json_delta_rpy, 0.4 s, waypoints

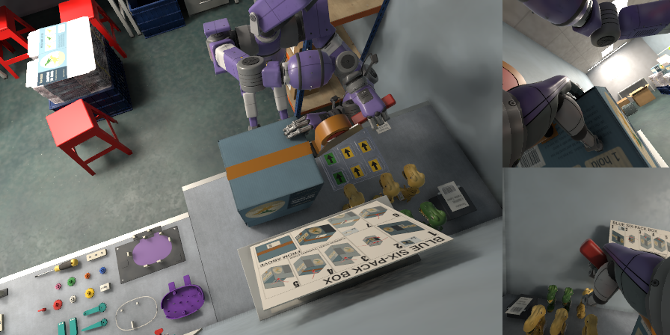R 586 257 1272, 47 43 -77, 88 -10 47, 7, tips 1 18 124, 21 41 64, 5 39 66, -10 46 72. L 486 3 1145, 10 -78 -61, -8 61 -79, 96, tips 15 9 123, 21 -103 125, 4 -107 125, -12 -106 122. Base. Camera 931 -192 2097, -35 1 -94, 23 97 -8

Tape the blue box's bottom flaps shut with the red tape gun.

{"right": {"position": {"x": 0.5, "y": -5.2, "z": 0.5}, "rotation": {"roll": -4.7, "pitch": -0.2, "yaw": 0.0}, "grip": 0.08, "thumb": {"thumb_x": -0.4, "thumb_y": 1.6, "thumb_z": -0.1}, "index": {"index_x": -0.1, "index_y": 1.3, "index_z": -5.4}, "middle": {"middle_x": -1.0, "middle_y": 1.7, "middle_z": -6.6}, "ring": {"ring_x": 0.5, "ring_y": 2.1, "ring_z": -5.6}}, "left": {"position": {"x": -0.2, "y": -0.2, "z": -2.1}, "rotation": {"roll": 0.4, "pitch": 0.0, "yaw": 0.0}, "grip": 0.89, "thumb": {"thumb_x": 0.1, "thumb_y": 2.4, "thumb_z": 1.2}, "index": {"index_x": 0.0, "index_y": 12.0, "index_z": 3.0}, "middle": {"middle_x": 0.0, "middle_y": 0.3, "middle_z": 0.1}, "ring": {"ring_x": 0.0, "ring_y": -0.6, "ring_z": -0.4}}, "base": {"forward": 0.0, "left": 0.1, "turn_left": 0.0}}
